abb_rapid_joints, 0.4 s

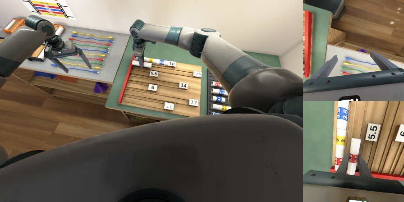R joints 65 14 -83 66 67 -82 -14, 686 -64 850, 0 0 -100, -92 40 0, 32. L joints 62 45 -66 89 70 -92 39, 649 330 947, 0 0 -100, 0 100 0, 128. Torso joints 833. Base. Head -12 68. Camera 114 -11 1532, 37 -8 -93, -21 -98 0
T_ROB_R: MoveAbsJ [65.2,13.7,-82.7,66.4,67.1,-81.6,-13.8], vmax, fine, tool0;
T_ROB_R: g_MoveTo 32.0;
T_ROB_L: MoveAbsJ [61.9,44.6,-66.3,88.6,70.2,-92.3,39.5], vmax, fine, tool0;
T_ROB_L: g_MoveTo 128.0;
Set_torso [832.7];
Set_base [0.0,0.0,0.0];
Set_head [-12.0,67.6];

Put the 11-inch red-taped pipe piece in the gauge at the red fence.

T_ROB_R: MoveAbsJ [64.2,12.8,-82.9,64.1,66.4,-80.3,-14.9], vmax, fine, tool0;
T_ROB_R: g_MoveTo 47.0;
Set_head [-11.9,67.6];
